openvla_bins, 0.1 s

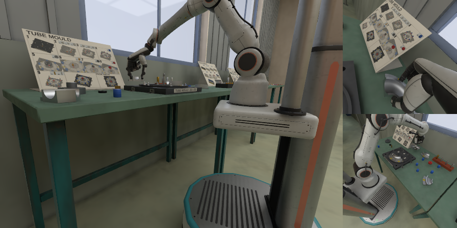R -233 -252 1070, -3 98 20, -100 -4 3, 30, tips 22 30 176, 21 100 178, 9 62 92, -14 58 83, -30 58 75. Base. Camera 888, 3 -98 -21

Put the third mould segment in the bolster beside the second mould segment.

134 127 125 127 147 133 27 128 128 128 128 128 128 128 129 127 127 128 127 128 128 127 128 128 128
